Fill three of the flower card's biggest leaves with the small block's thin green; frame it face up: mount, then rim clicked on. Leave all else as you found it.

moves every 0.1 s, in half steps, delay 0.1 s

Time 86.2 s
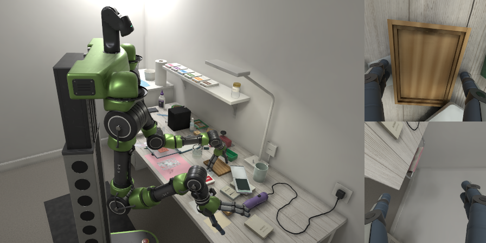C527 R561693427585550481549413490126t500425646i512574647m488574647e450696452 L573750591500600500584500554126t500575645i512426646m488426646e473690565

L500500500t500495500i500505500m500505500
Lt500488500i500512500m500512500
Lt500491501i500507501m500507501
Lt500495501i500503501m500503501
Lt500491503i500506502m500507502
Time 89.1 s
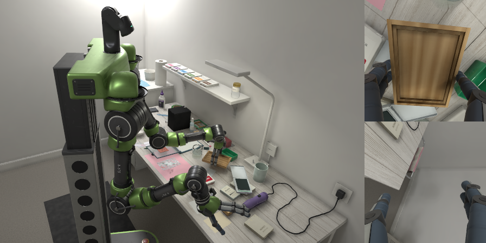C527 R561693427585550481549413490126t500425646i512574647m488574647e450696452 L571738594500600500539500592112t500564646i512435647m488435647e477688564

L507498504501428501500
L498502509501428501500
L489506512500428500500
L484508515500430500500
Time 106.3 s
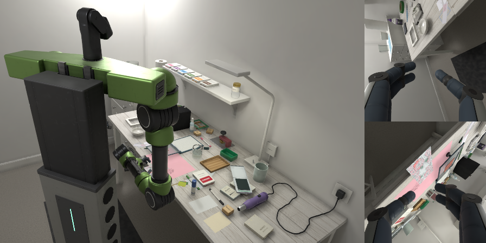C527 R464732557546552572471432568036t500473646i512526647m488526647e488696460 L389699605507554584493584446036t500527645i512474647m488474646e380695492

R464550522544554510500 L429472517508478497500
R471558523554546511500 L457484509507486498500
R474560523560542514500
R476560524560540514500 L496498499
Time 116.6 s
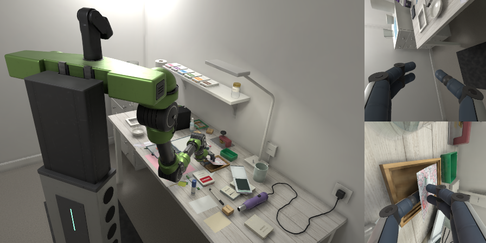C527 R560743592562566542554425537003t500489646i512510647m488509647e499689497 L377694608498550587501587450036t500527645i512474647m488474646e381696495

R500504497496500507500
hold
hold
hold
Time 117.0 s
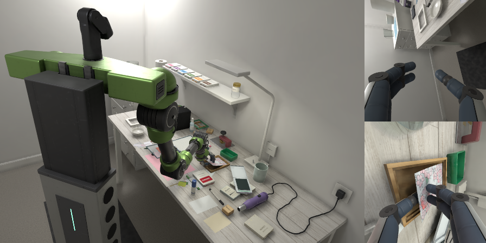C527 R560744592558571539559430540003t500489646i512510647m488509647e501688499 L377693608498550587501587450036t500527645i512474647m488474646e381696495

R501500501497500503500t500492500i500508500m500508500
R504498501493500510500
R507498504490500518500t500493500
R509498505484500524500m500504500
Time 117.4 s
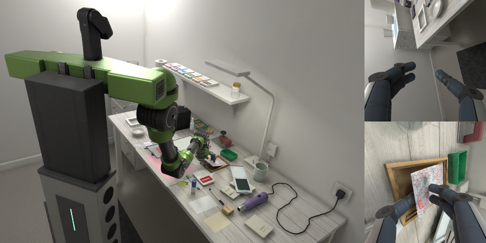C527 R561744592556574538561433542015t500483646i512516647m488515647e502687500 L377693608498550587501587450036t500527645i512474647m488474646e381696495

R506502503480500528500
R499504499479500532500
R491506492479500532500
R485504489480500531500
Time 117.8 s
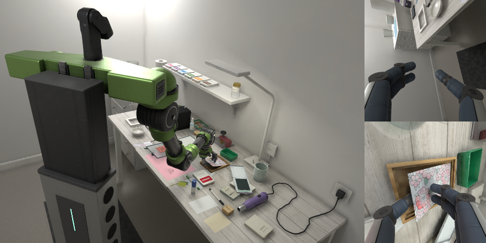C527 R561745592542586528571450549019t500481646i512518647m488518647e508682508 L377694608498550587501587450036t500527645i512474647m488474646e381696495

R482500487482500526500
R478498486483500525500
R479498487486500522500
R481496485487500521500
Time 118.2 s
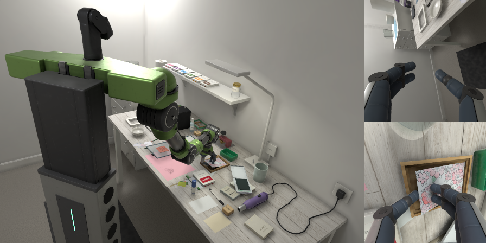C527 R557745590527595518578468553019t500481646i512518647m488518647e513677514 L377693608498550587501587450036t500527645i512474647m488474646e381696495

R485484487495502514500
R490472491502504510500t500499500
R496462496511506502500
R501456499518508498500
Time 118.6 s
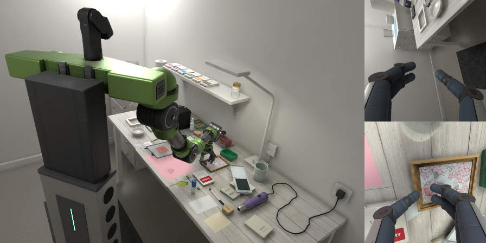C527 R555742588519597515581476553019t500481645i512518647m488518647e514675515 L377694608498550587501587450036t500527645i512474647m488474646e381696495

R503454500522510493500
R506452503524510492500
R513450506522510493500
R519452509518508495500
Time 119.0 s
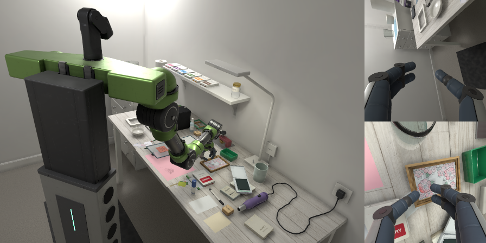C527 R555734589523594525583468546020t500481645i512518647m488518647e512680509 L377693608498550587501587450036t500527645i512474647m488474646e381696495

R517466508
R507484504506502500500
R501496501
hold
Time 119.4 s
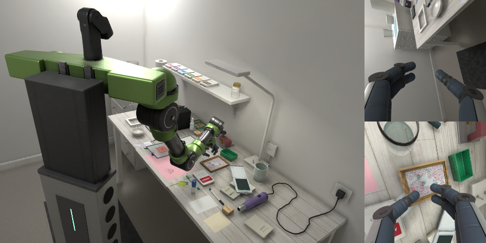C527 R558728591526591532584462540020t500481645i512518647m488518647e512681508 L377693608498550587501587450036t500527645i512474647m488474646e381696495

hold
hold
hold
R497502497
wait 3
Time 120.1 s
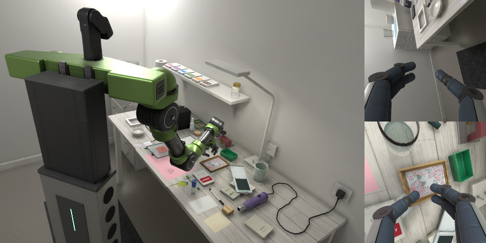C527 R558728590525591532584463540020t500481645i512518647m488518647e512681507 L377693608498550587501587450036t500527645i512474647m488474646e381696495

Rt500499500i500501500m500501500
Rt500487503i500513503m500513503
Rt500459502i500542502m500541502
Rt500436493i500561494m500561494
Rt500431480i500569481m500569481
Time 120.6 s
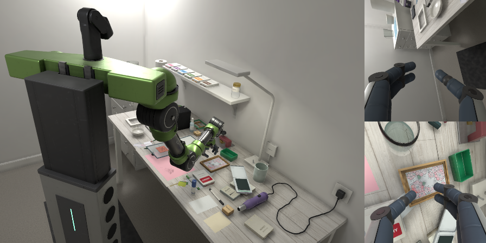C527 R558728590526591532584463540032t500474647i512524649m488524649e512681507 L377693608498550587501587450036t500527645i512474647m488474646e381696495

Rt500451478i500550478m500550478
Rm500528483
hold
hold
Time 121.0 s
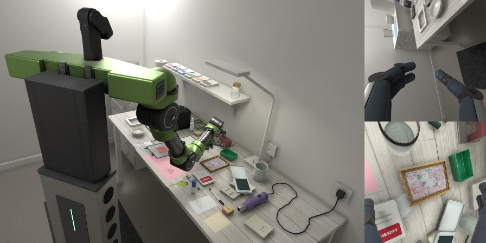C527 R558728590526591532584463540126t500399629i512598632m488598632e512681507 L377693608498550587501587450036t500527645i512474647m488474646e381696495

R504500487503510503500t500504502i500495503m500495503 L499488510503500500500
R510498471506524505500t500513508i500488507m500488507 L499472526506500500500
R520496448506542511500t500507505i500494504m500494504 L498450547513500501500
R529492432505554518500t500501500 L498432562516500501500
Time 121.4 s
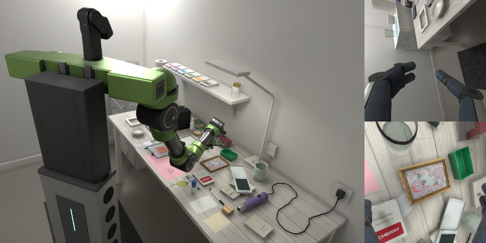C527 R559728589526591532586463534126t500402630i512596633m488596633e512682506 L377691610498549587501587451036t500527645i512474647m488474646e381696497

R534492420506562524500t500504503i500497502m500496502 L497422572518500500500
R536492414506566524500t500516508i500488506m500488506 L497422572518500500500
R536492412506568524500t500503502i500498501m500498501 L498436560516500501500
R535492413507568522500t500509505i500494503m500493504 L498454541513500501500
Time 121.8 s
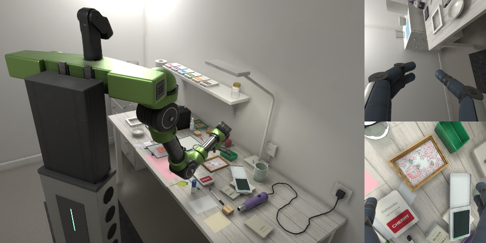C527 R565726576525593526597474500126t500409635i512589637m488589636e512686497 L376679622498540592501592460036t500527645i512474647m488474646e380696511

R535492413507568522500t500519508i500486506m500485507 L498474523
R535492413508566521500t500503502i500497502m500497502
R536492412507566522500t500492496i500505497m500506497
R535492413507568522500i500510495
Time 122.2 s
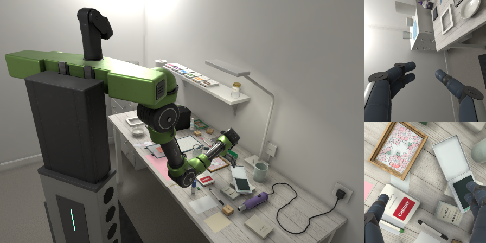C527 R571724561521596520591488459126t500424643i512579642m488578642e511689488 L376672628497535594501594465036t500527645i512474647m488474646e380695518

R536492414508568521500
R536494414507570519500
R536492414504570517500
R535492413502570515500
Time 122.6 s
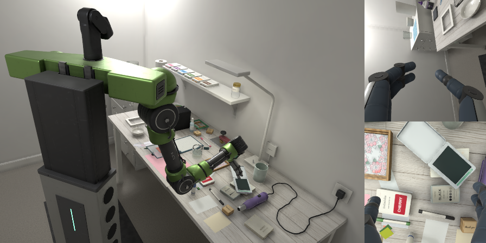C527 R578723545516597517567502426126t500411636i512588637m488588637e509691480 L376672628497535594501594465036t500527645i512474647m488474646e380695518

R535492413502570513500
R535494413502570513500
R535492413501570511500
R535492413498570511500
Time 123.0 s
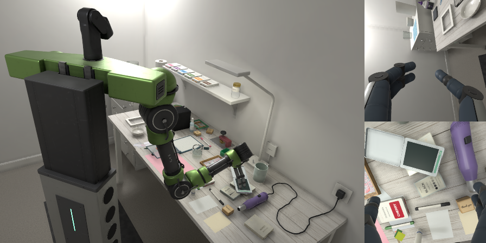C527 R584721530513598512529508405126t500410636i512588637m488589637e506693474 L376672628497535594501594465036t500527645i512474647m488474646e380695518

R536492414496570510500
R536492414496570510500
R535492413498570509500
R535492413498572509500
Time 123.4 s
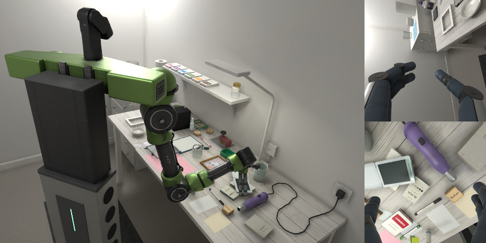C527 R590720517510599507491507401126t500410636i512588637m488589637e505694471 L376672628497535594501594465036t500527645i512474647m488474646e380695518

R535492413498572509500
R536492414496570510500
R535492416496568510500
R534494420496566510500
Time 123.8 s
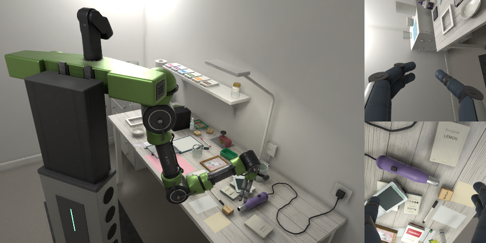C527 R597718502505600502449504414126t500410636i512588637m488589637e505694469 L376672628497535594501594465036t500527645i512474647m488474646e380695518

R528494433496556507500
R520496451499542504500
R510498471499524501500
hold
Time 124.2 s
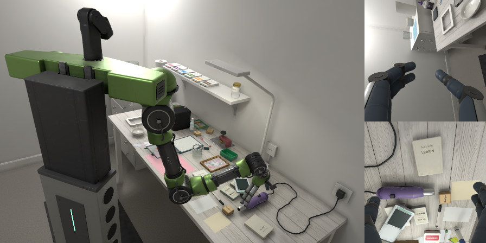C527 R602717488499600499421499439126t500410636i512588637m488589637e509693468 L376672628497535594501594465036t500527645i512474647m488474646e380695518

hold
R499500499
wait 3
L497502497
L496502499
hold
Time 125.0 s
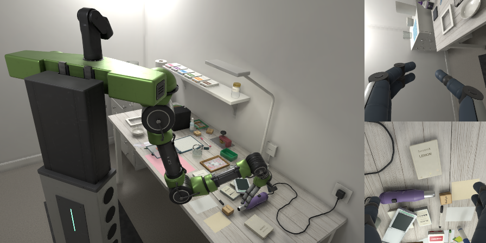C527 R603717486499600499417499445126t500410636i512588637m488589637e509693468 L376672628497535594501594465036t500527645i512474647m488474646e380695518

hold
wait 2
B502502500
B507506500
B512510500
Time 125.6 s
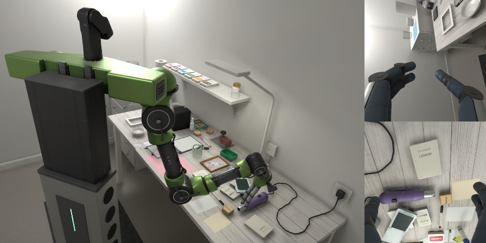C527 R603717486499600499417499445126t500410636i512588637m488589637e509693468 L376672628497534594501594466036t500527645i512474647m488474646e380695518

B517514500
B521518500
B526522500
B530526500
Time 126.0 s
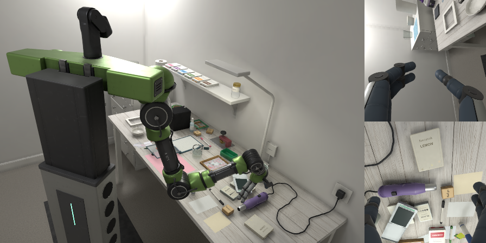C527 R601717493499600499417499445126t500410636i512588637m488589637e506693476 L374672635497534594501594466036t500527645i512474647m488474646e377695527

B534529500
B537532501
B541535501
B544538500
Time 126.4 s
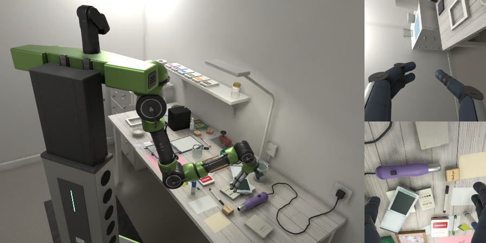C527 R594717512499600499417499445126t500410636i512588637m488589637e500693494 L366672654497534594501594466036t500527645i512474647m488474646e370695544

B547540500
B549542500
B552544500
B554546500
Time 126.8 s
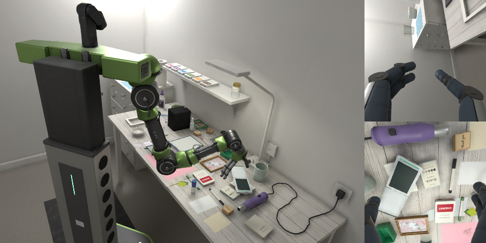C527 R586717534499600499417499445126t500410636i512588637m488589637e490693519 L358672675497535594501594465036t500527645i512474647m488474646e361695569

B555547501
B555548501
B556548500
B556548500
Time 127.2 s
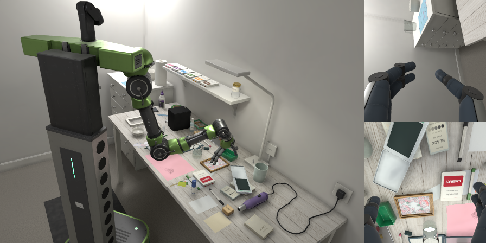C527 R574717567499600499417499445126t500410636i512588637m488589637e479693548 L346672708497535594501594465036t500527645i512474647m488474646e350695598

B556547500
B555547500
B554546500
B552545501
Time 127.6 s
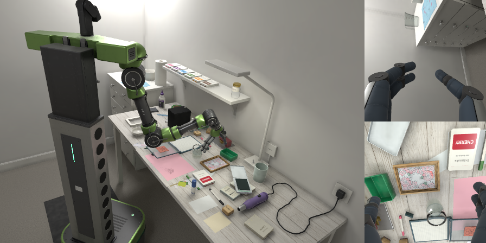C527 R564717593499600499417499445126t500410636i512588637m488589637e468693578 L336672734497535594501594465036t500527645i512474647m488474646e339695628

B550543501
B548541500
B545539500
B542536500
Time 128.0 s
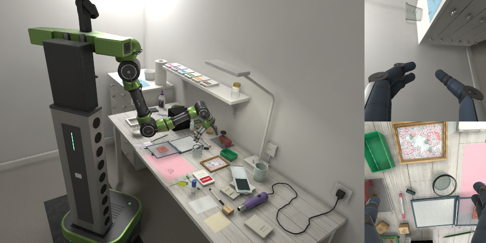C527 R552717624499600499417499445126t500410636i512588637m488589637e458693605 L324672765497535594501594465036t500527645i512474647m488474646e329695654

B539533500
B535530500
B530527500
B526523500
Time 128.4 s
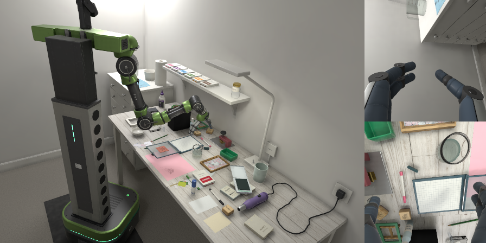C527 R545717645499600499417498444126t500410636i512588637m488589637e450693626 L317672786497535594501594465036t500527645i512474647m488474646e321695675

B522519500
B517515500
B513511500
B509507500
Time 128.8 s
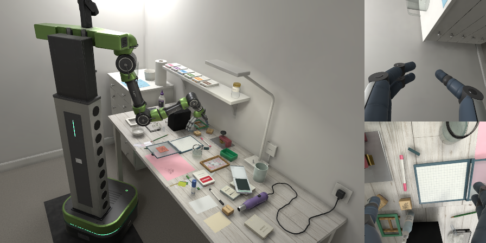C527 R540717657499600499417499445126t500410636i512588637m488589637e445693638 L312672798497535594501594465036t500527645i512474647m488474646e316695687

hold
hold
hold
hold
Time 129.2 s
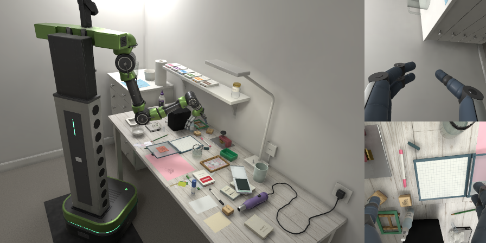C527 R539717659499600499417499445126t500410636i512588637m488589637e444693640 L311672801497535594501594465036t500527645i512474647m488474646e315695690

hold
hold
L496502499
hold
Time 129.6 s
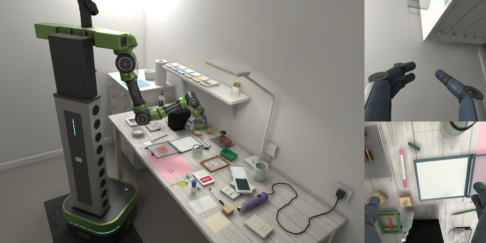C527 R539717659499600499417499445126t500410636i512588637m488589637e444693640 L311672800497535594501594465036t500527645i512474647m488474646e315695690

hold
hold
hold
R497502500 L496506499
R496514499e511512502 L497516497e502514507
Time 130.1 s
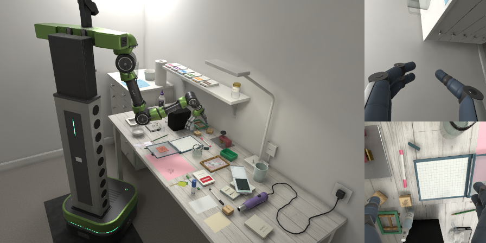C527 R539717659499600499417499445126t500410636i512588637m488589637e444693640 L311672800497535594501594465036t500527645i512474647m488474646e315695690

R497532497e511530502 L497532497e503530508
R497550497e509544502 L499550499e503546505
R499562499e507548501 L497562500e503550500
R497560500e506548503 L497564500e503550500
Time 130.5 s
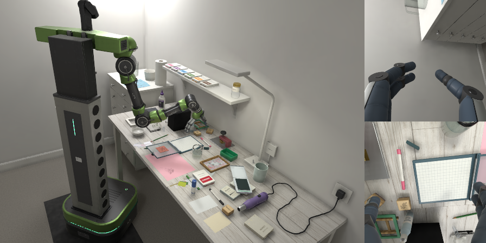C527 R539723659499600499417499445126t500410636i512588637m488589637e444697640 L311678800497535594501594465036t500527645i512474647m488474646e315699689

R497554500e509548502 L496556499e502550504
R499548499e511548502 L496552499e502550507
R499548499e511548502 L497550497e503550508
R497546497e511548502 L497548497e502550510
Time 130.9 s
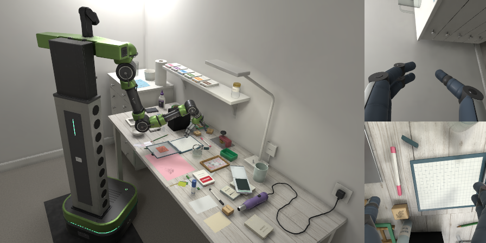C527 R539733659499600499417499445126t500410636i512588637m488589637e443706640 L311688800497534594501594466036t500527645i512474647m488474646e315708689

R497534497e514544502 L499536499e502546518
R499518499
hold
L496502499
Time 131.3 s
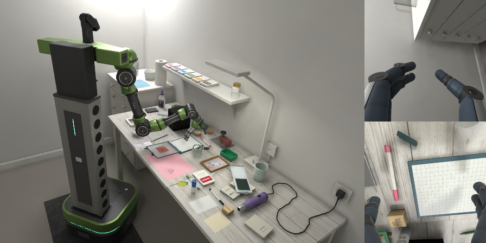C527 R539739659499600499417499445126t500410636i512588637m488589637e444714640 L311693800497534594501594466036t500527645i512474647m488474646e315716690

hold
R496502499
hold
R500500503500498500500
R514502518500490500500
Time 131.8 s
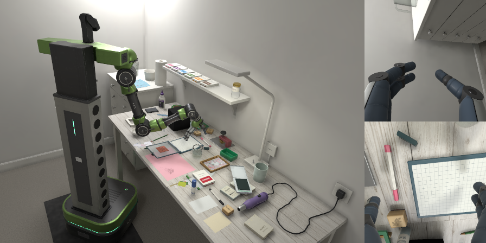C527 R539739659499600499417499445126t500410636i512588637m488589637e444714640 L311693800497534594501594466036t500527645i512474647m488474646e315716690

R530502535500478500500
R546502557501466499500
R555500574501456499500
R557500583501450499500
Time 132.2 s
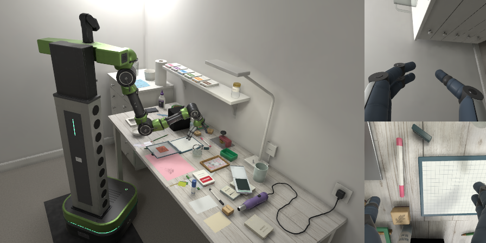C527 R544739665499600499423498436126t500410636i512588637m488589637e449713642 L311693800497535594501594465036t500527645i512474647m488474646e315716690

R554498583500446500500
R547498580500444500500
R539498576503442500500
R532498572503442500500
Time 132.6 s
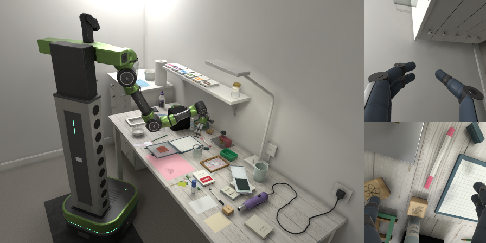C527 R554739679499600498448498415126t500410636i512588637m488589637e463707647 L311693800497535594501594465036t500527645i512474647m488474646e315716690

R526498569503442500500
R519498568501442499500
R512500570501442499500
R501500571501442499500
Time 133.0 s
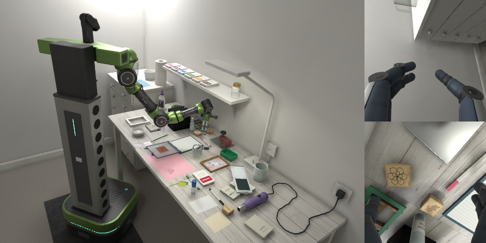C527 R559739691499600499477499403126t500410636i512588637m488589637e473700652 L311693800497535594501594465036t500527645i512474647m488474646e315716690

R491498573500442500500
R481498575500442500500
R474498576500444500500
R465500578501450501500
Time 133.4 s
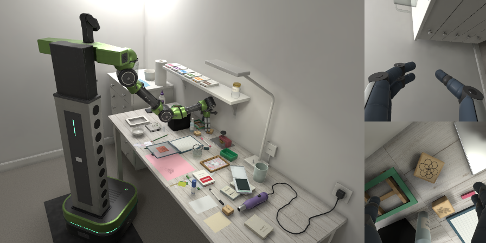C527 R559739705500600498517498401126t500410636i512588637m488589637e479693659 L311693800497535594501594465036t500527645i512474647m488474646e315716690

R455498578503458500500
R446498575501468499500
R444498568500476500500
R451500555500484500500
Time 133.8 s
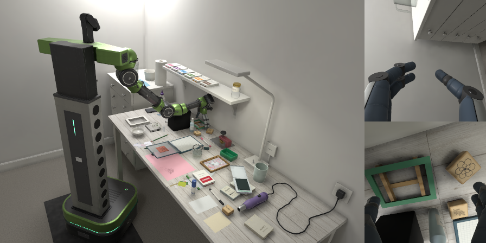C527 R552739719501600499543499410126t500410636i512588637m488589637e480690666 L311693800497535594501594465036t500527645i512474647m488474646e315716690

R460500542500490500500
R474500523
hold
hold
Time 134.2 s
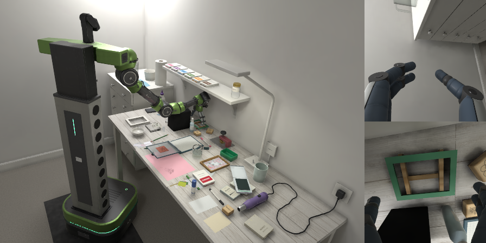C527 R545739728501600499550498414126t500410636i512588637m488589637e477691670 L311693800497535594501594465036t500527645i512474647m488474646e315716690

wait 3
R496498499
R494496497
hold
hold
